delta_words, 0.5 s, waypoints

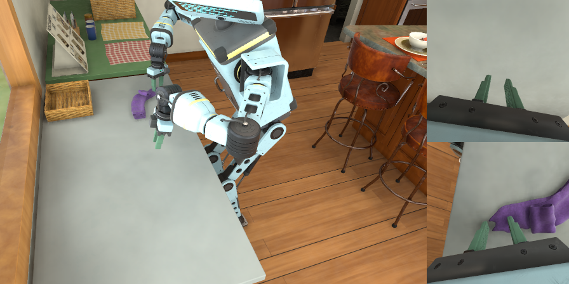R -249 926 1498, -5 100 -7, -58 -9 -81, 41. L -166 801 910, -24 97 -8, 30 0 -95, 30. Base. Camera 1741, 4 65 76, 100 -5 0

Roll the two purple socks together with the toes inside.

R left 3 down 2 near 3 tipnear 1 close 15 L right 0 B500500500
